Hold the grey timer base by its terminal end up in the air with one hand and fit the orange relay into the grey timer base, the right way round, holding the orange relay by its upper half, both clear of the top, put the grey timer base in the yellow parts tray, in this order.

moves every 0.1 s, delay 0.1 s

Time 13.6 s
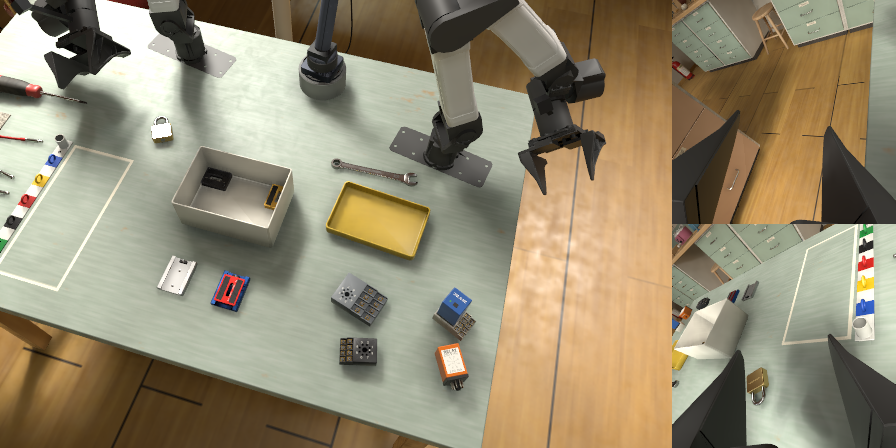C561 R377695438516529406407535495075 L596694373520530407423564504075

hold
L498502495503504501500
L494506486508509503500
L490510477513514505500
L487513471517518506500
L481514467521521504500
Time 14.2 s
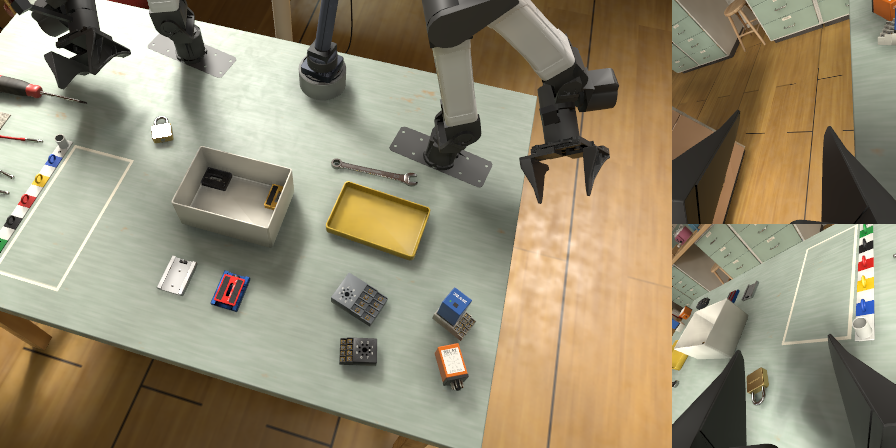C561 R377695438516529406407535495075 L591698364499547412423556531075

L475514465524524502500
L468509464526525500500
L464503465526526497500
L460497468525526493500
L457494471524526490500
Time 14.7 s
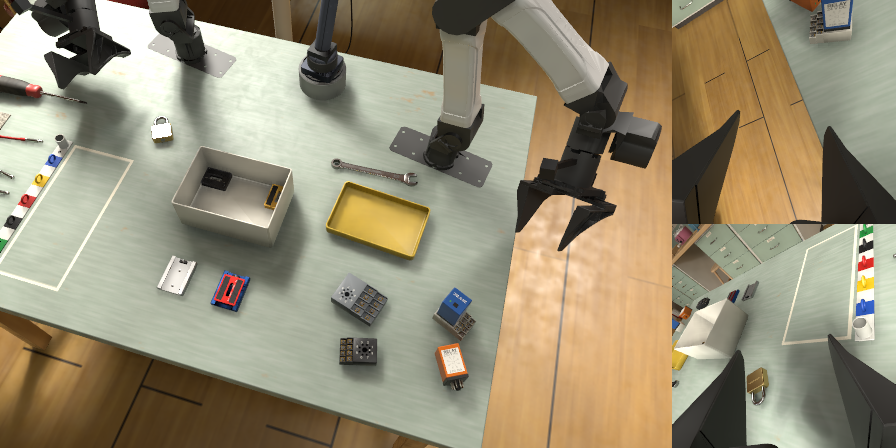C561 R377695438516529406407535495075 L577701349472576442445537575075

L454494473523526486500
L451497475521526483500
L448500479518526480500
L448501483515526479500
L446501487511526477500
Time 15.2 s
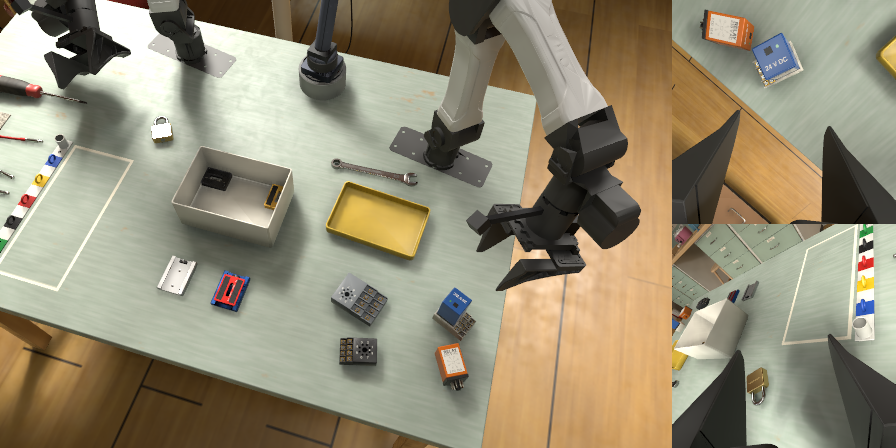C561 R377695438516529406407535495075 L552699337482597485497515599075

L444500489508527475500
L442501493504527475500
L442505495501526475500
L444514499499524477500
L448523502497521480500
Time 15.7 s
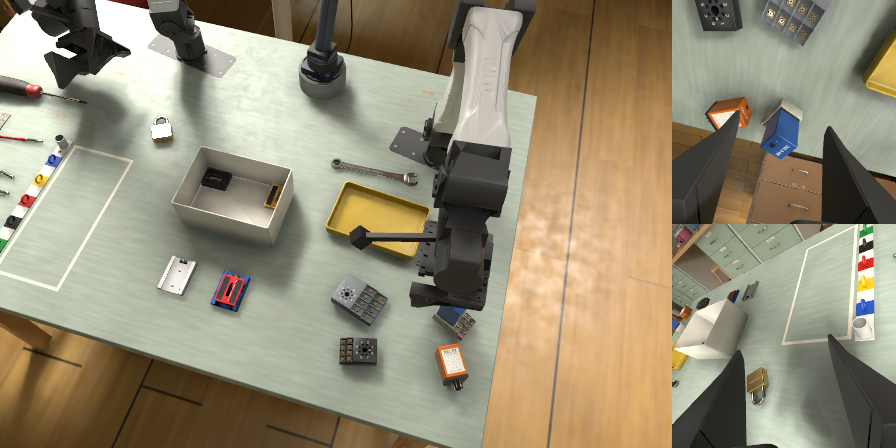C561 R377695438516529406407535495075 L528702334514599490538504593075

L455528504496518484500
L464526504495514488500
L477519504497509493500
L489510502
hold
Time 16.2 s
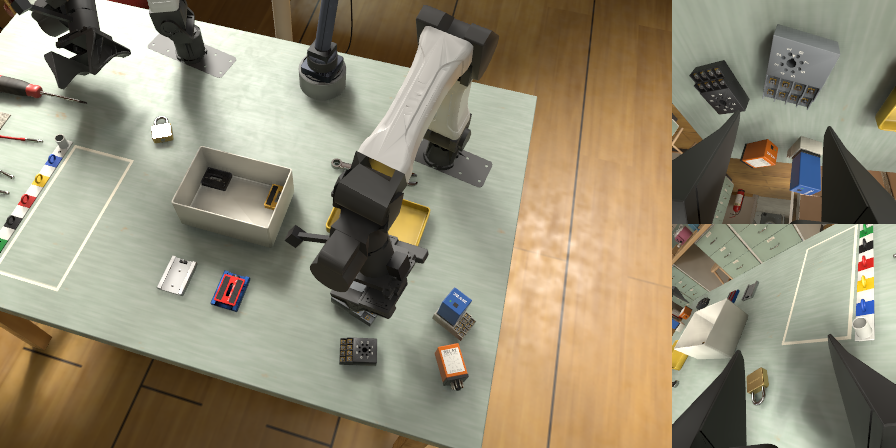C561 R377695438516529406407535495075 L513711335528594481556500583075

L499501500
hold
L501507500501501499500
L502518501502502497500
L502526502503503497500
L502529500
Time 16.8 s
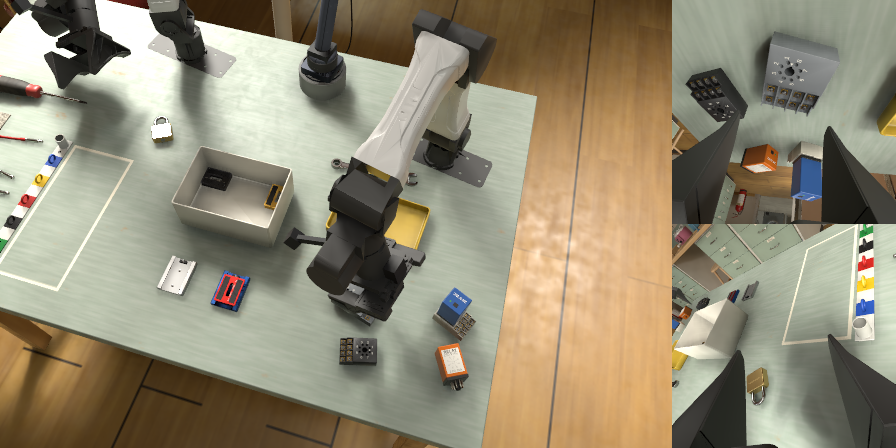C561 R377695438516529406407535495075 L514716335530594482558497582075

L501526499
L501521499500500500460
L501513499500500500460
L501507499500500499460
L501505499500500500490
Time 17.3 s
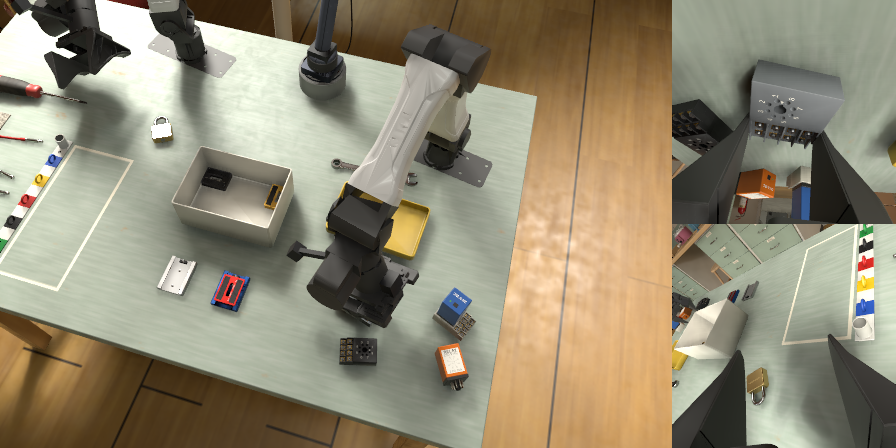C561 R377695438516529406407535495075 L514724335530594483558496581056

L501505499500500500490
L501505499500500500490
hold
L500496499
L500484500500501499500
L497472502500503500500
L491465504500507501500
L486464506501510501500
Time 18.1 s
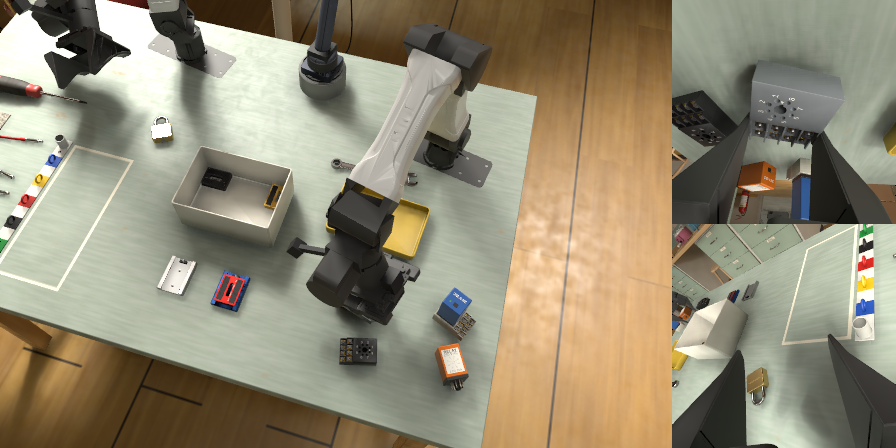C561 R377695438516529406407535495075 L513716336529594482561496579056

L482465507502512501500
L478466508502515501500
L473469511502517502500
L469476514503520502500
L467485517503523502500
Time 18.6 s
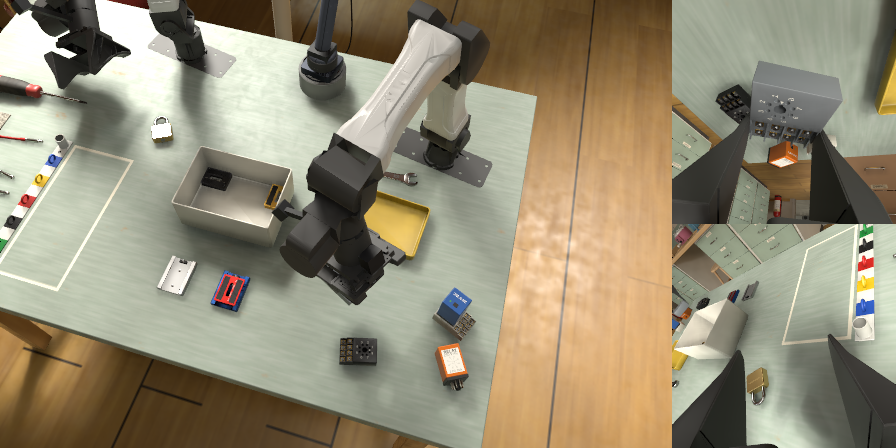C561 R377695438516529406407535495075 L503702340523595479577495564056

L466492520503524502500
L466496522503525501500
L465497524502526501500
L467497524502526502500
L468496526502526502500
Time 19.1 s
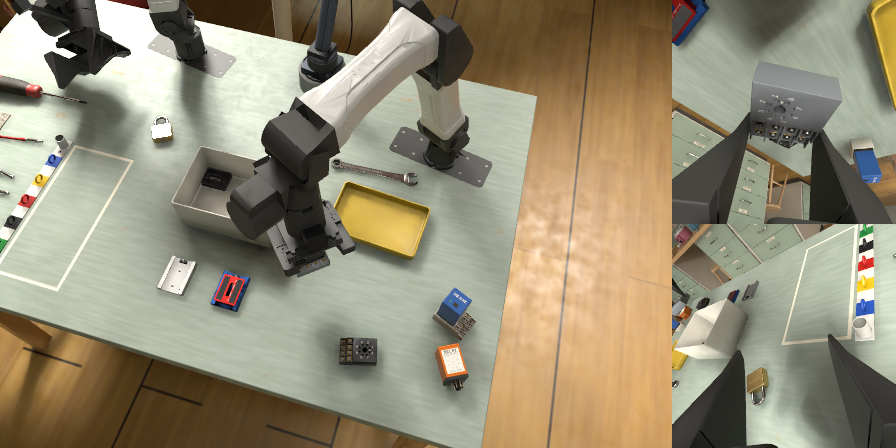C561 R377695438516529406407535495075 L487699349512596476596495528056

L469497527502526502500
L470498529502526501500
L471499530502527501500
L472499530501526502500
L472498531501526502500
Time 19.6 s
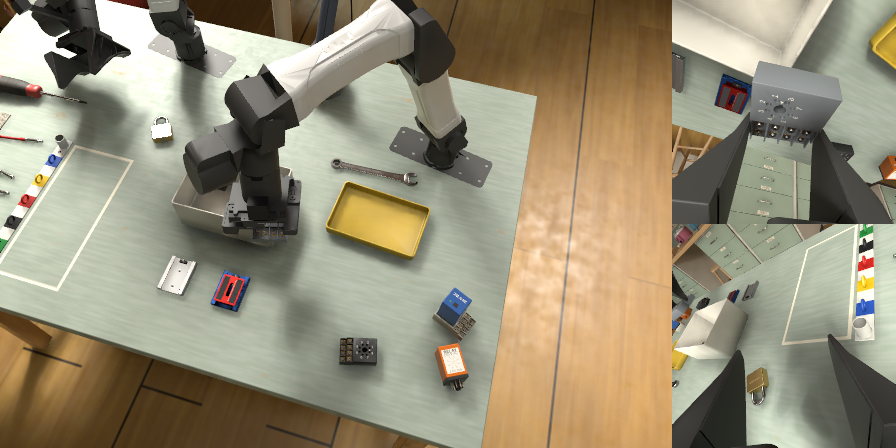C561 R377695438516529406407535495075 L472698364498597477598498481056

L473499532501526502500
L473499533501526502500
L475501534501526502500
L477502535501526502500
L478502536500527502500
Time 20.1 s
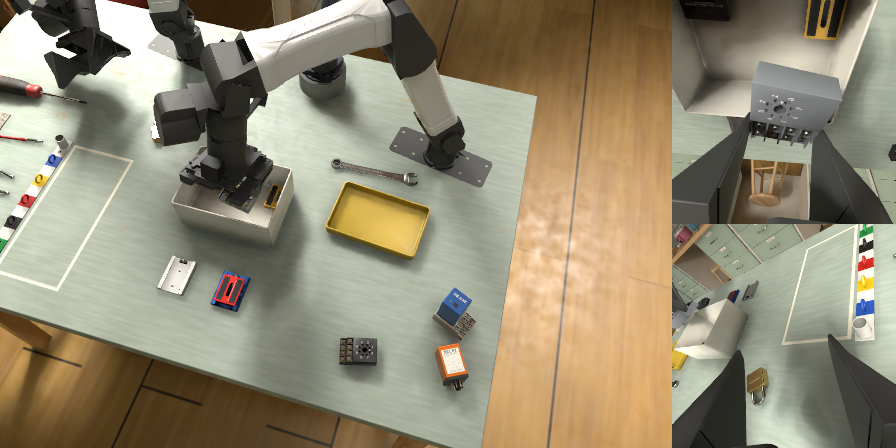C561 R377695438516529406407535495075 L461698377488598482584501446056

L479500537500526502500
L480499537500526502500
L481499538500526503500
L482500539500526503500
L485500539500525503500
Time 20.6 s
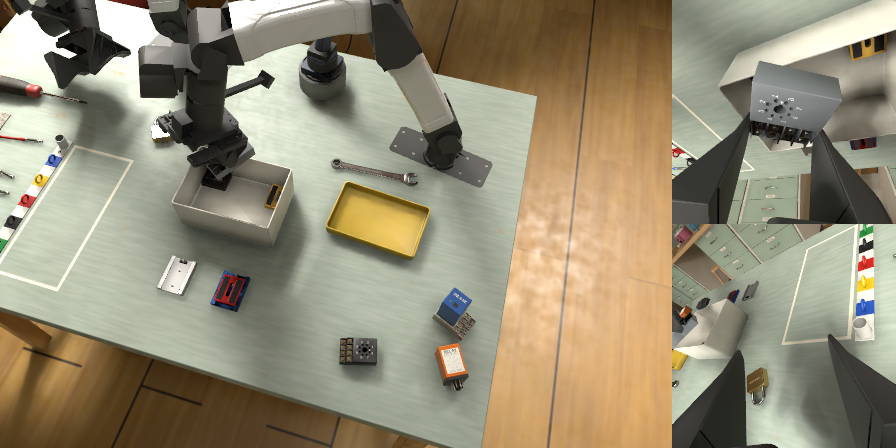C561 R377695438516529406407535495075 L451698396477597490551503414056

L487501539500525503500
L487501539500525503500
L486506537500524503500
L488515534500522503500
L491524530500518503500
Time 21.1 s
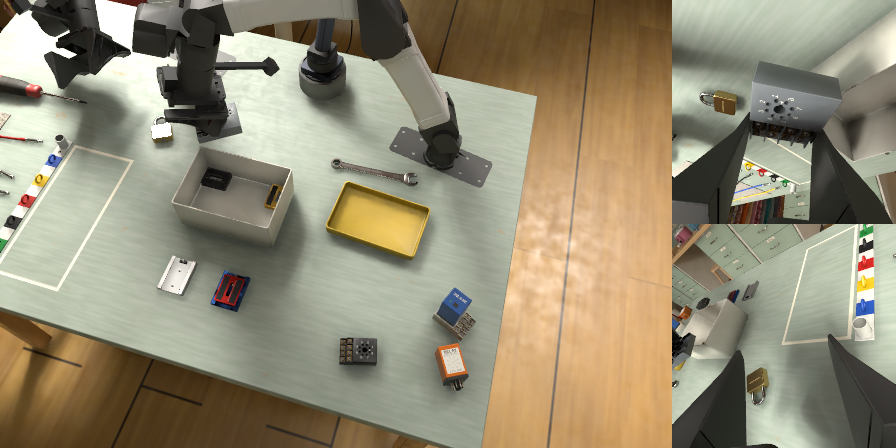C561 R377695438516529406407535495075 L445701414471596500514504401056

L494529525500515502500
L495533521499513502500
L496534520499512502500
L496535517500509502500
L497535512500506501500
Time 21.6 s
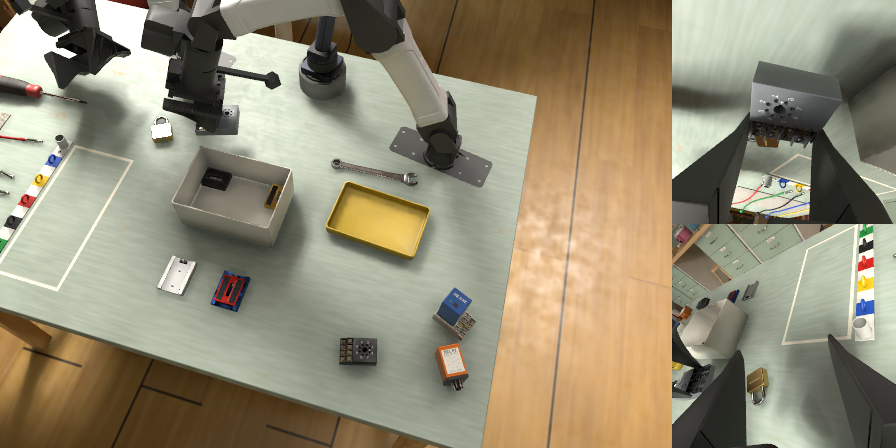C561 R377695438516529406407535495075 L442716424469595506493504400056

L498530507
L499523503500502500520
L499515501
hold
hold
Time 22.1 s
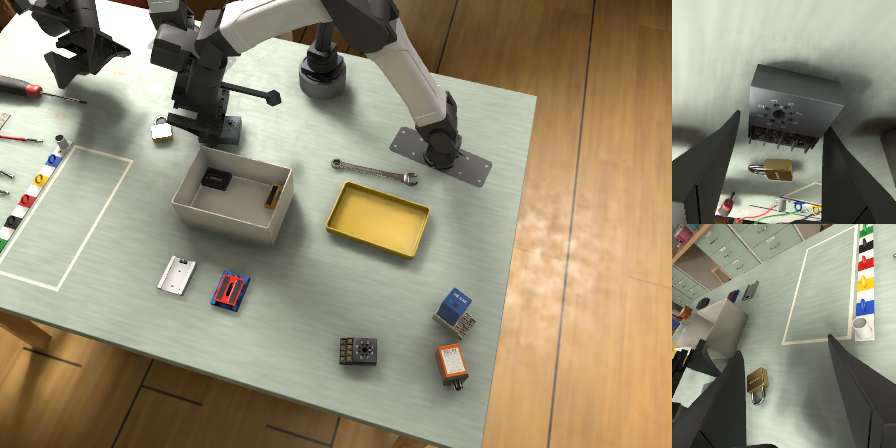C561 R377695438516529406407535495075 L442725426468595506490503401075

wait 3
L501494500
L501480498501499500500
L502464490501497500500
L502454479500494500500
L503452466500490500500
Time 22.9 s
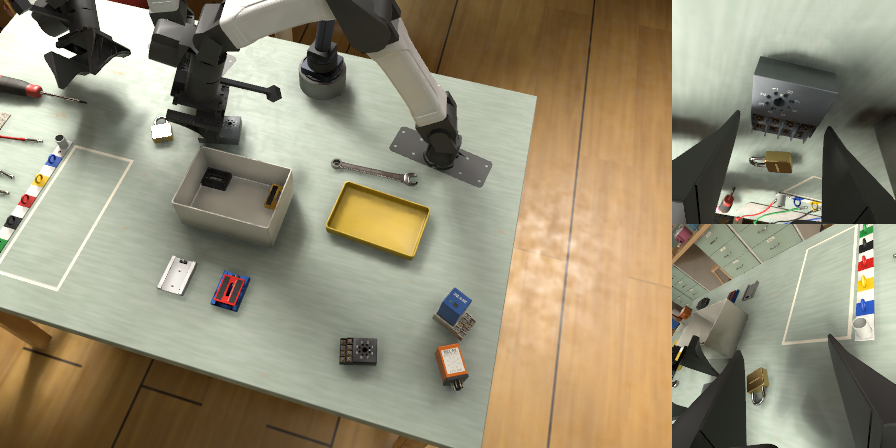C561 R377695438516529406407535495075 L442714422468595505494504400075

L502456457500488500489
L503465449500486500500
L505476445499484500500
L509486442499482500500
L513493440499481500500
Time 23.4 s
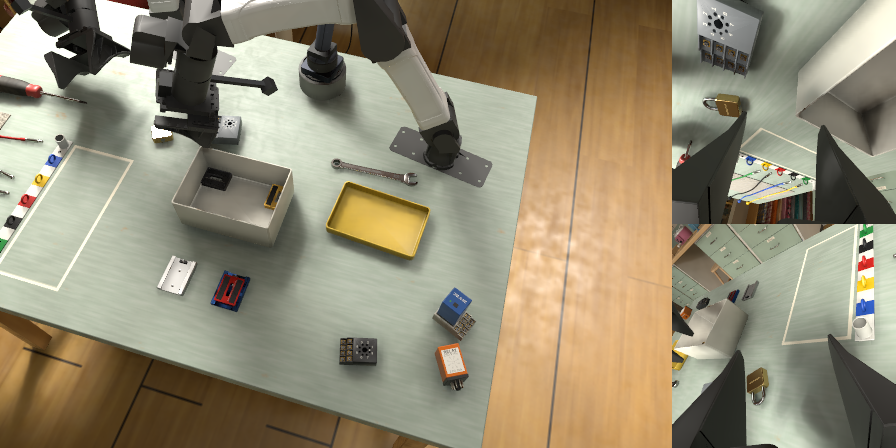C561 R377695438516529406407535495075 L444701401468595498514503401064

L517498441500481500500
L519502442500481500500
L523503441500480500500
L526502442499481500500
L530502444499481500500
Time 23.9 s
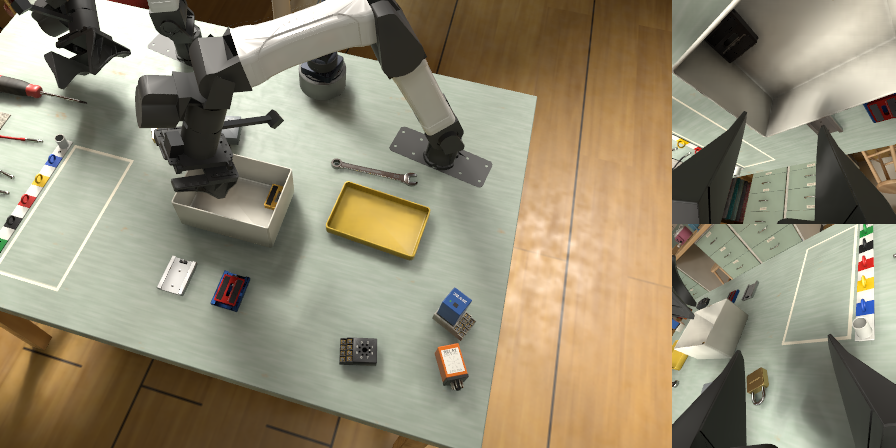C561 R377695438516529406407535495075 L453700374470595488544503410064

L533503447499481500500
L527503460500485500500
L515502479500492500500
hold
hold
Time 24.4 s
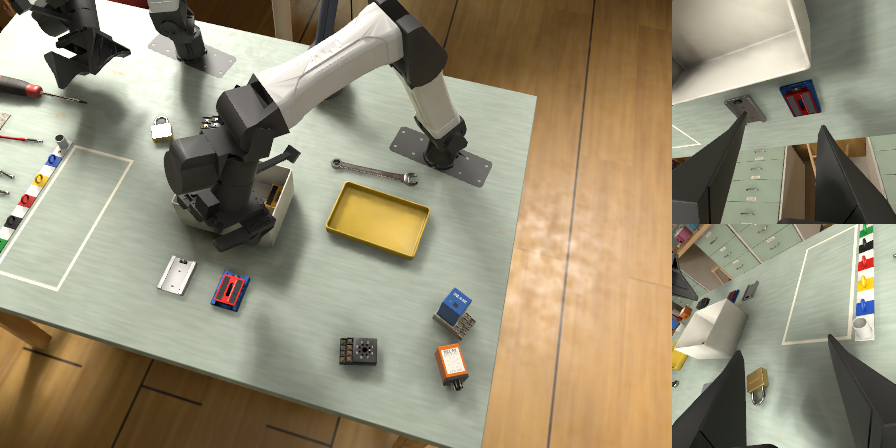C561 R377695438516529406407535495075 L464702356474595481563502422064

R502501499500499500500 L503499496500498500500
R509503494503493502500 L514500481500492500500
R518507487506486503500 L528501465500486500500
R528510481509480505500 L539502457499482500500
R536513479510475506500 L544501458499481500500
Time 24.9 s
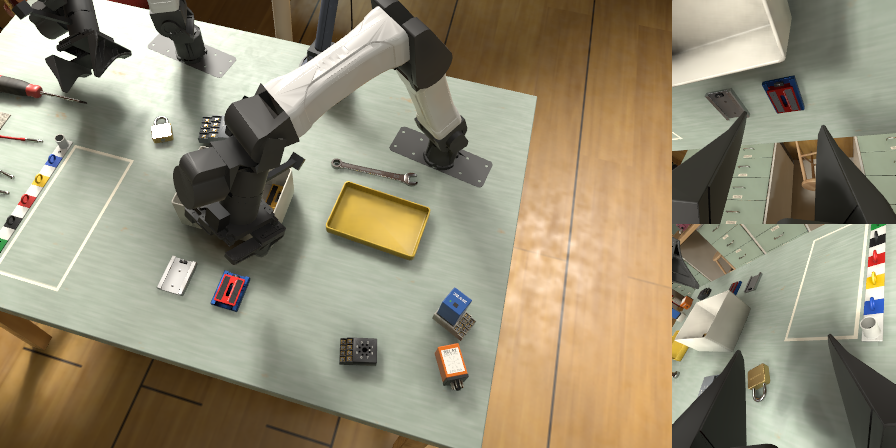C561 R383697434529536411407533483075 L473702345477595477574502432064

R542514479512471509500 L547503459499480500500
R546515481513468511500 L549506460500480500500
R549515485513467513500 L550510464500480500500
R550515489512467514500 L551511467499481500500
R548515493511467516500 L552507471499481500500
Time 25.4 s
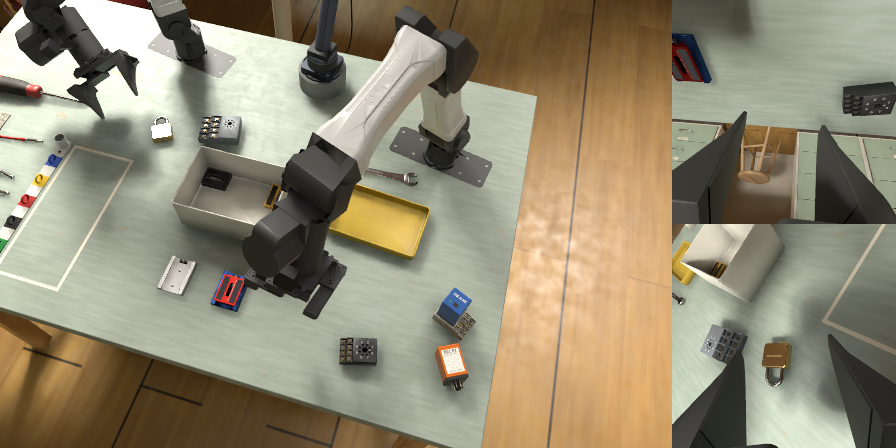C561 R402703426555556438418525449075 L493705329485594471590501457064

R546515497510467517500 L556502472499480500500
R544514500509467519500 L558495476500480500500
R541512503507468520500 L557490480500480500500
R538511504505468521500 L558490484500480499500
R536510504503469521500 L559495486500480499500
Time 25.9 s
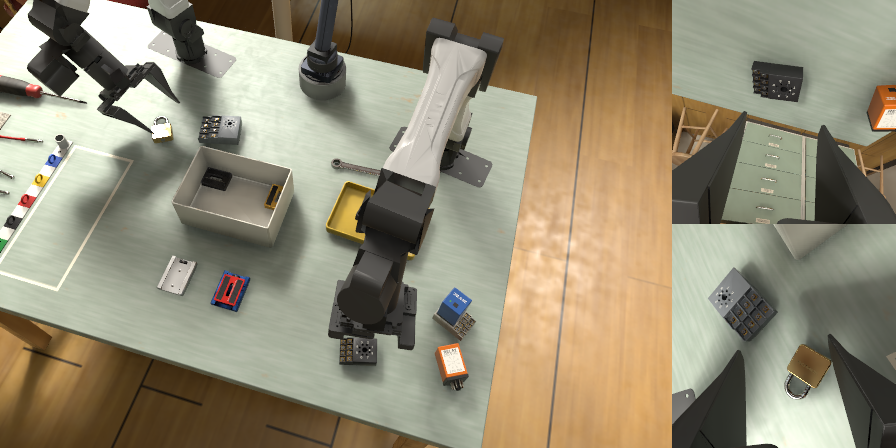C561 R423709425556580478448513415075 L520704317495594467599501487064

R532507503500471520500 L557507491500481500500
R528504503498474519500 L554518495500483500500
R524503503497477517500 L545523497499486500500
R519502503497482514500 L532520496499490500500
R512501502498489508500 L518513497500494500500
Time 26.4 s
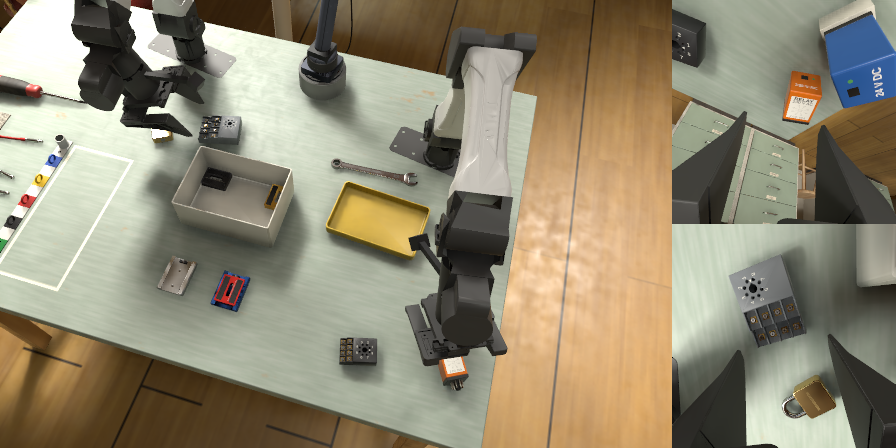C561 R437712426533594497489501401075 L545710314505594466599500516064

hold
R501500500
hold
R500501500 L500503500
R501507503496500498500 L499511500501501499500
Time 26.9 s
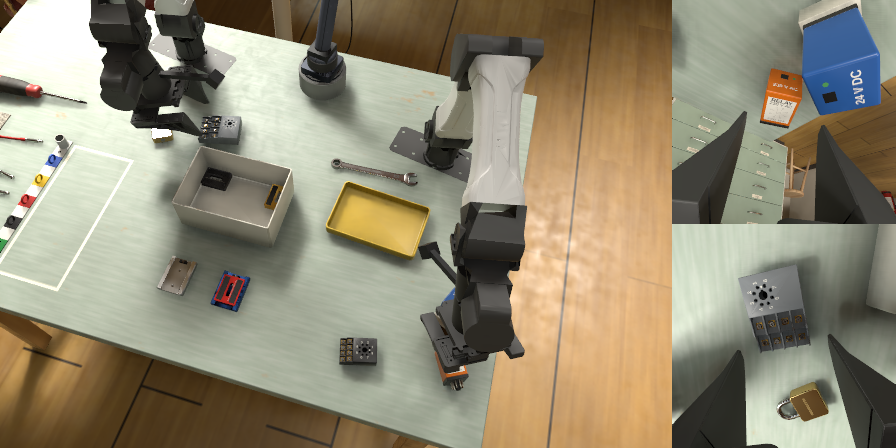C561 R439712426531595498493500400075 L547712314506594466598500518064

R502515505492500496500 L498521499502503499500
R503520504 L498527499502503499500
R503520501496500498500 L499528498
R502517499 L500523497
R502514499 L500517497
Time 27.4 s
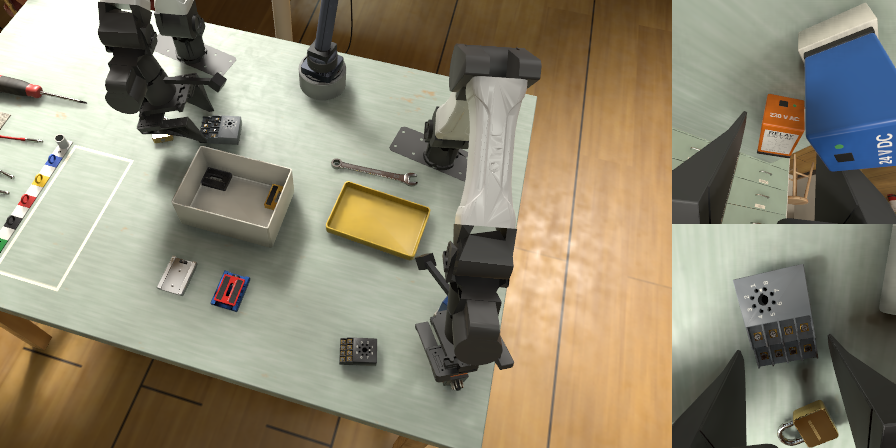C561 R440720428534593490493492401075 L546723313506595468599499515064

L500510498
R501503500
hold
R501501500500500500460 L500501500501501500460
R501500500500500500460 L500501500501501500460
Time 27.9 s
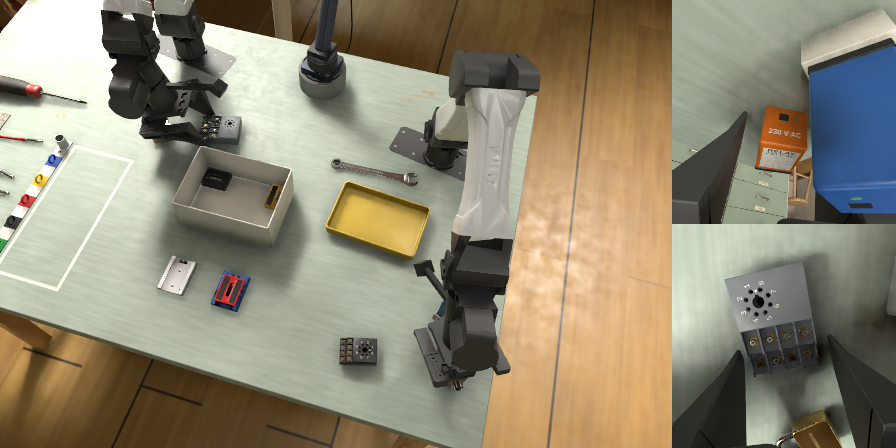C561 R440722427534593490493492401060 L546725312506595469599499515051

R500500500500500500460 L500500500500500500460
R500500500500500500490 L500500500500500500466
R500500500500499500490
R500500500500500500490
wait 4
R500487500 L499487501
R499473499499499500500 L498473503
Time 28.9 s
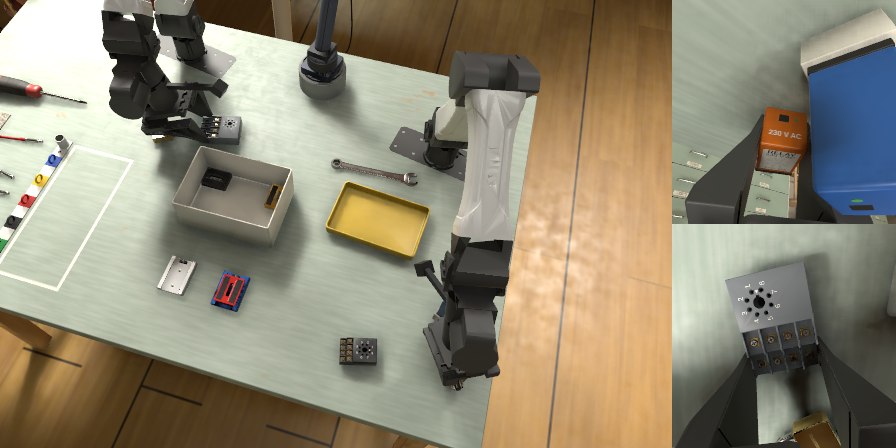C561 R440721427534593490493492401056 L546724313506595469599499514035

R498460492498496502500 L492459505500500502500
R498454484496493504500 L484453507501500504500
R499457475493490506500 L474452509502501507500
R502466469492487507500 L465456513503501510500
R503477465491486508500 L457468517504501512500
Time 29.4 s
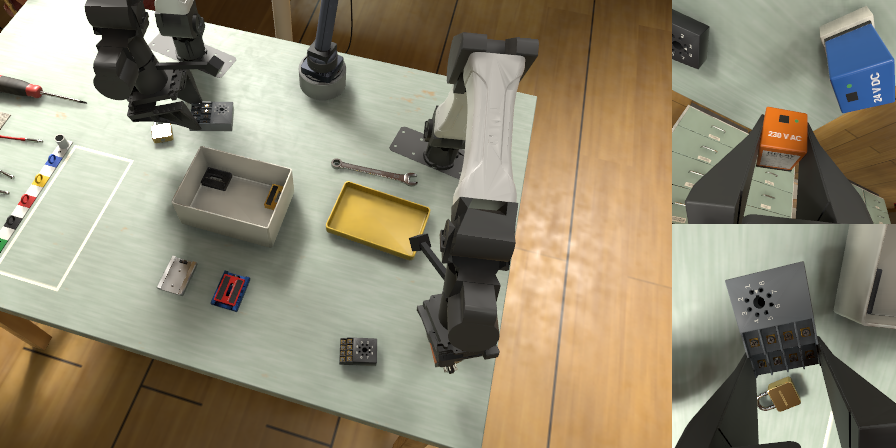C561 R440703419529595486506484401056 L537704316498596471599507514035

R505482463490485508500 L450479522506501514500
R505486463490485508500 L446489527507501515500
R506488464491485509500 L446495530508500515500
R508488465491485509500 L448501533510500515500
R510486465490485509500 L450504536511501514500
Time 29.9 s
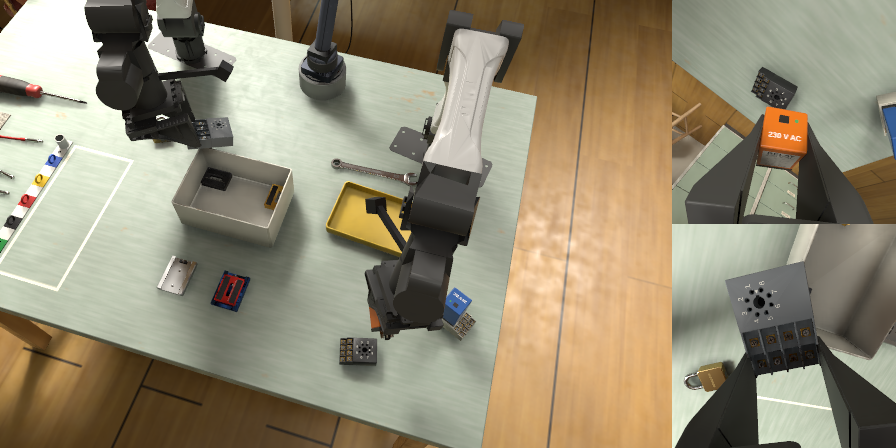C561 R442696401519595477532472410056 L513699329475595483595528515035

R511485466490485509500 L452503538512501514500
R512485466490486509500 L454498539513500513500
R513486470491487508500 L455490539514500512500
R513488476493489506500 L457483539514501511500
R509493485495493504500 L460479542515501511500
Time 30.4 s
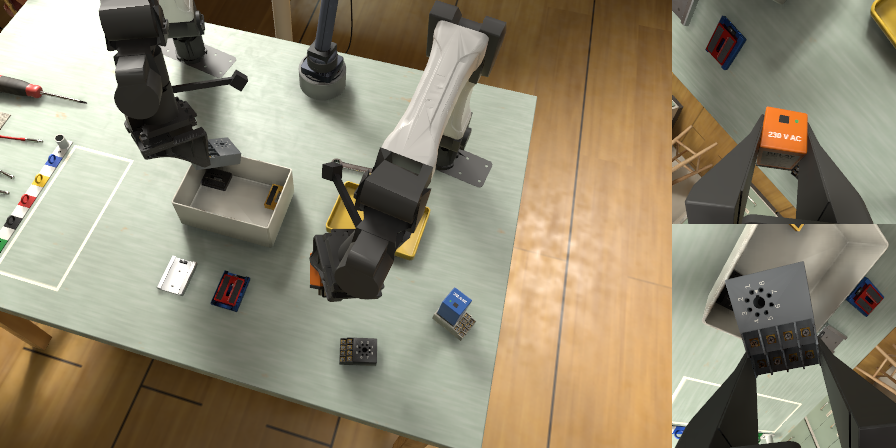C561 R448689385512593465556464425056 L490696348454589506587543522035

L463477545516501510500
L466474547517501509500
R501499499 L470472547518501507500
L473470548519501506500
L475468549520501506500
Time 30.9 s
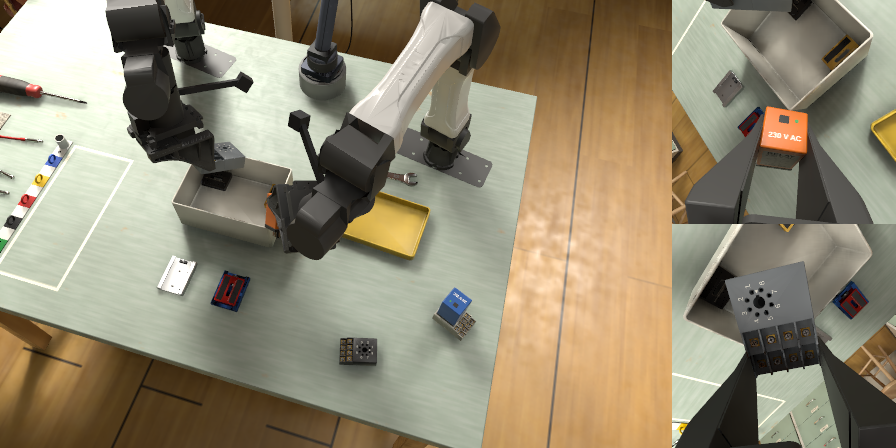C561 R449689385512592464557464426056 L476686368445579527583546532035

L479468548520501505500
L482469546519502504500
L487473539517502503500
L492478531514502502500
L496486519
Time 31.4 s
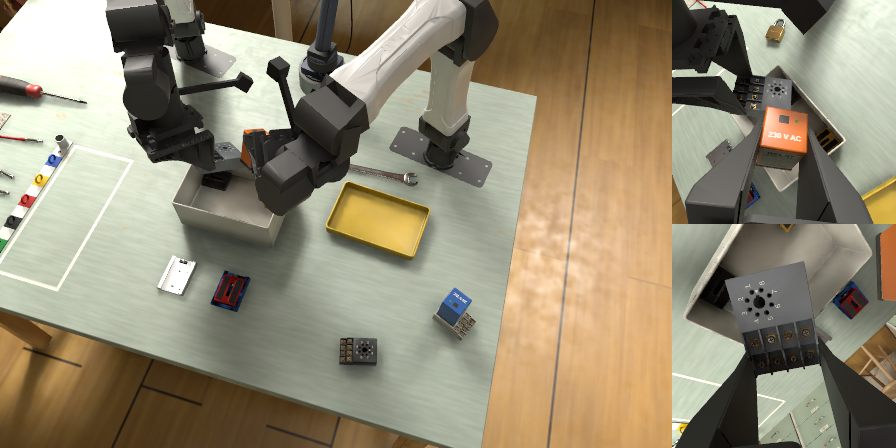C561 R449689385512592464557464426056 L469674387442565549581540542035

L498493508504500501500
hold
hold
L493503509500498502500
L487508516499497503500
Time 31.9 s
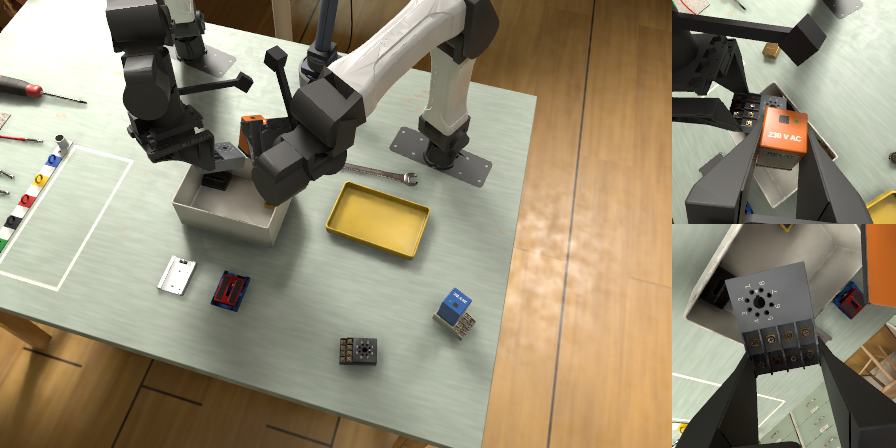C561 R449689385512592464557464426056 L468673390442564551581540543035

L482511519499497503500
L481510521
L480508523
L481507523
L484507517
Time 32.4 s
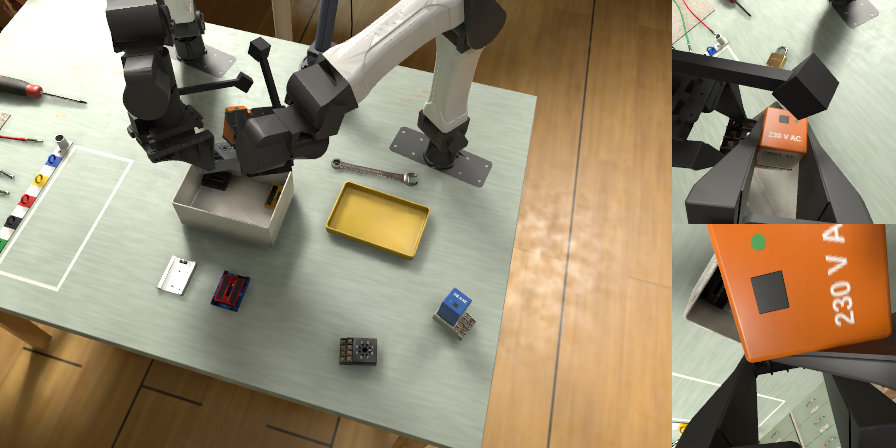C561 R449689385512592464557464426056 L459678399439563548579542545035

L488507510
L492504504
hold
hold
hold
L499500500501501501500
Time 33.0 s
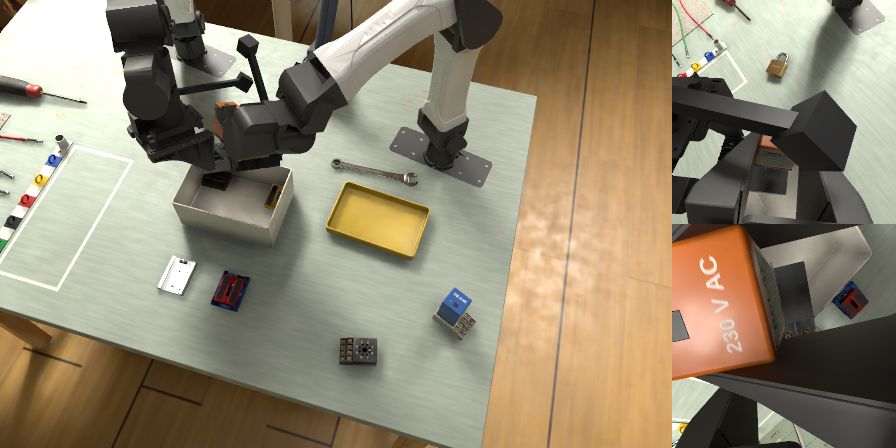C561 R449689385512592464557464426056 L456680402439563548579542545035

L498500500501502502500
L498500499
L498501498
L498502498
L498502498
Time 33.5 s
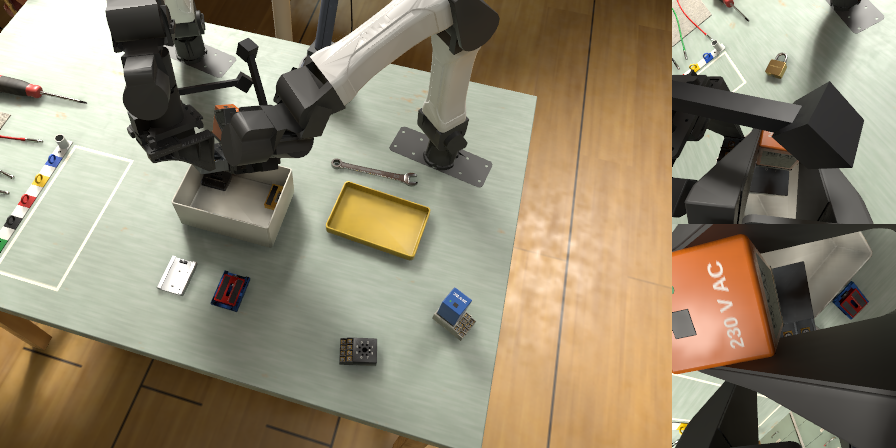C561 R449689385512592464557464426056 L455682401439563549579542544035

L498501498
R501499500 L499503497
R504498502501499498500 L499507494498499499500
R506497505502499496500 L499511492496498498500
R507496506 L499512492495498497500
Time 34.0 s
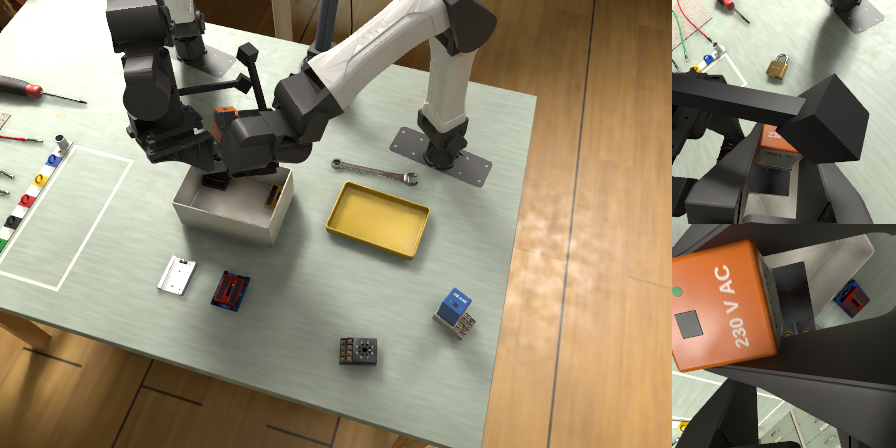C561 R448689385511593464557464426056 L455682400439561550579543544035

hold
hold
R507497506502498496500
hold
R507496506
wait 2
L501511492
L501510491
L501510491
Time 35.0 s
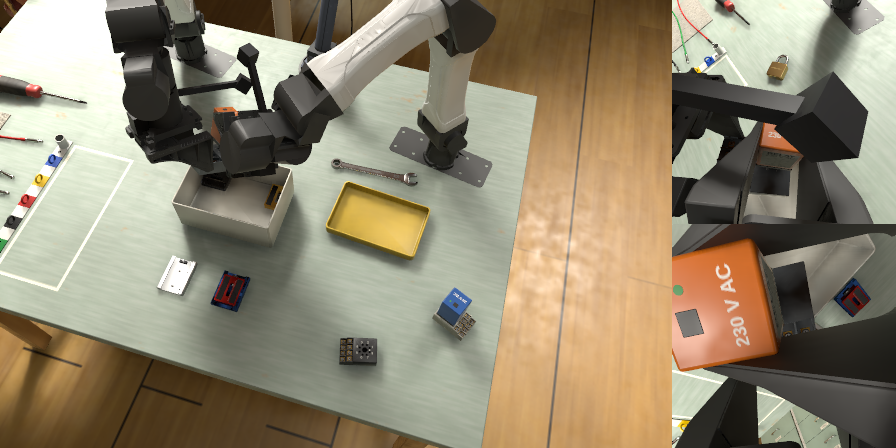C561 R448689385511593464557464426056 L455682400439561551579543543035

L502510491
hold
hold
L501511492
hold
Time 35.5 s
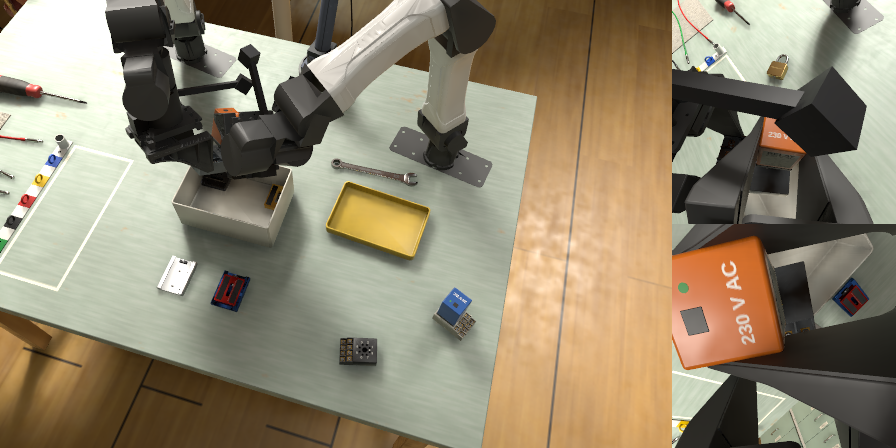C561 R449689385512592464557464426056 L455683399439561550579543544035

hold
R508497509503498496500 L501512492494497496500
R510496510504497495500 L501515490492496496500
R511495511504497494500 L501517489488495494500
R511495512 L500519488484493492500
R511495513504497494500 L500519488485493491500
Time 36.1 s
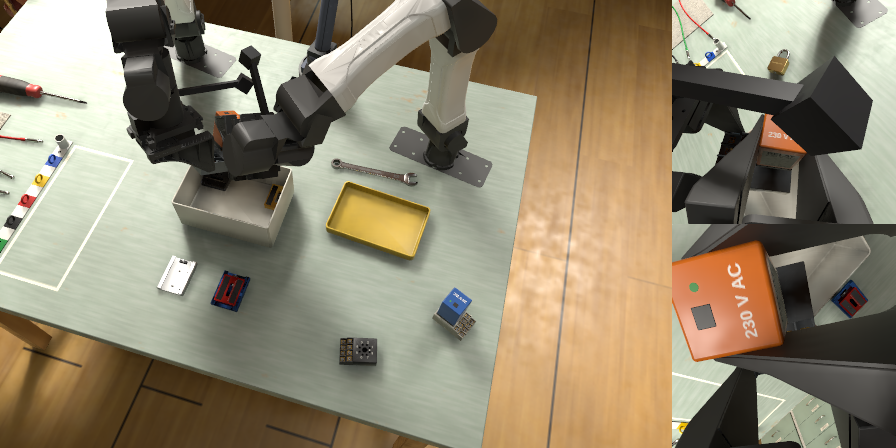C561 R449689384512592464557464426056 L456683399439564547579544543035

L500518488489494493500
L502516486498499498500
L503516485506503502500
L503515485505503502500
L501517487498499498500
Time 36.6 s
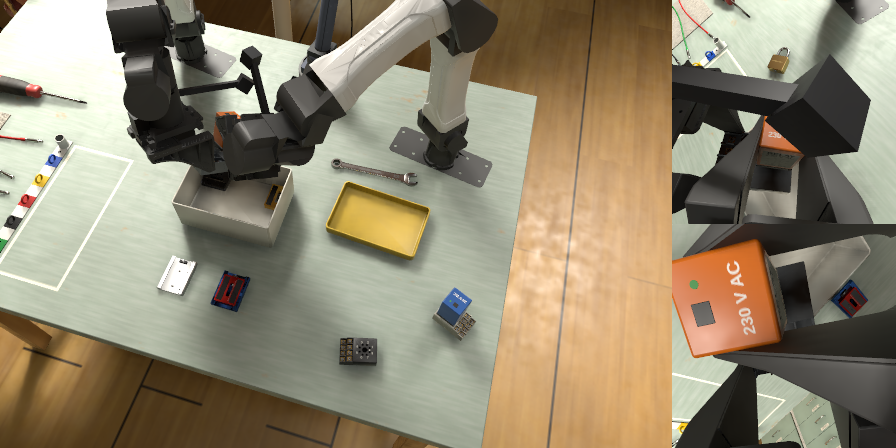C561 R449689385511593464557464426056 L456684398438557554578545542035

L499518490486493491500
L498518492479488486500
L499518491480489486500
L500516489487492491500
L501514487498499498500
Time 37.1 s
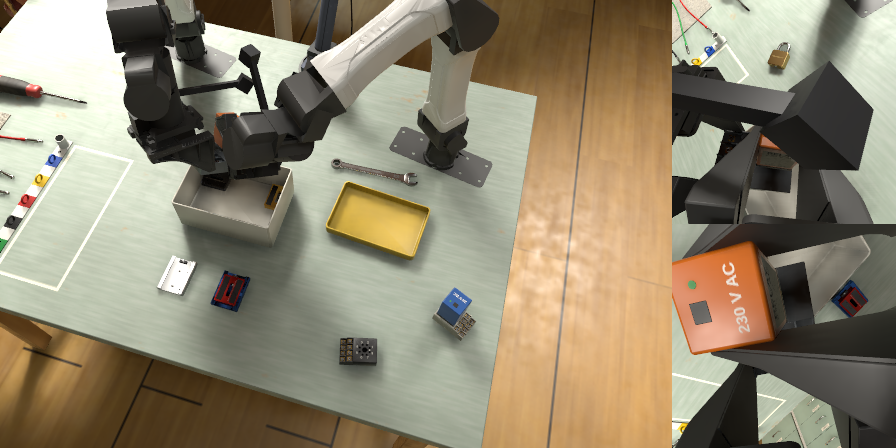C561 R450689385513592464557463426056 L456685399439567543579544542035

L502514485505503503500
L501514486505503503500
L500515488498500499500
L499517491487493491500
L498517492480488486500
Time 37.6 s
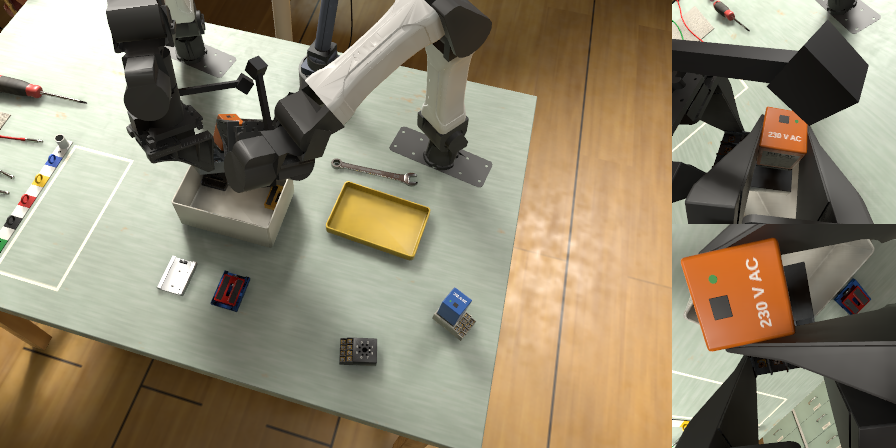C561 R449689385511593464556465425056 L456684398438557554578546542035

L498517490480489487500
L500515488487493491500
L501514486497499498500
L501513485505503503500
L501513485504503503500
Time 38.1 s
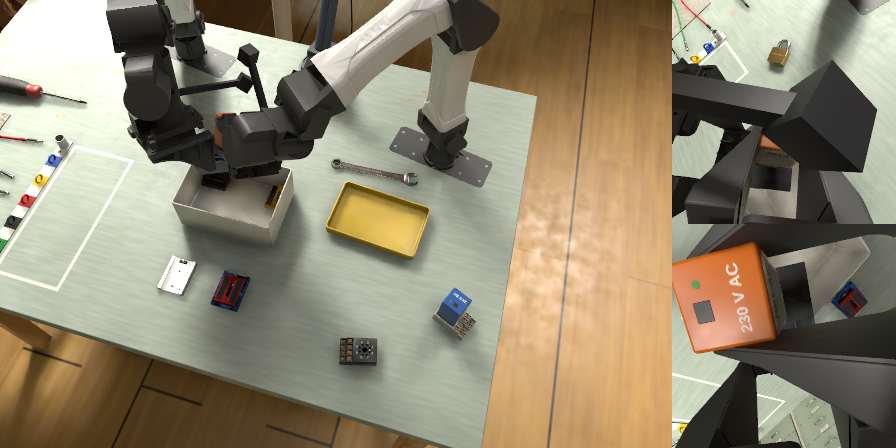C561 R449689385512592464557464426056 L456685398439563547579545542035

L500514488498499499500
L499515491487493492500
L498516492480489487500
L499516491481489487500
hold
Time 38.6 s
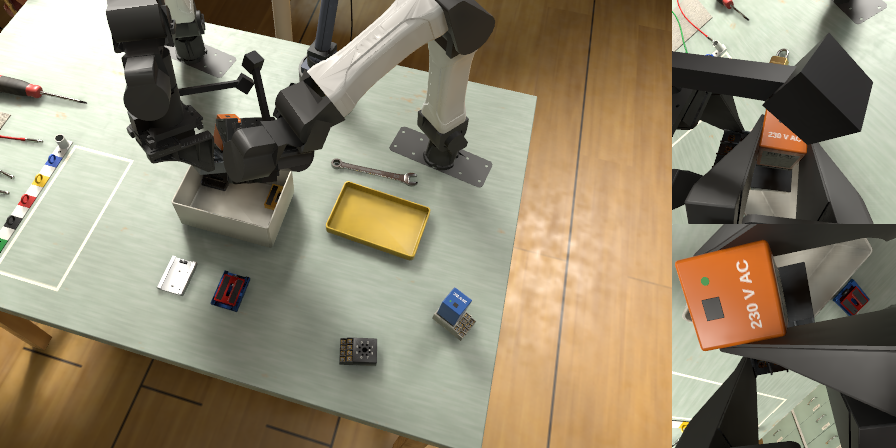C561 R449689385512592464557464426056 L456685399440567544579545541035

L500513487494496497500
L500513486498499500500
L500513486498499500500
hold
L499513488494497496500
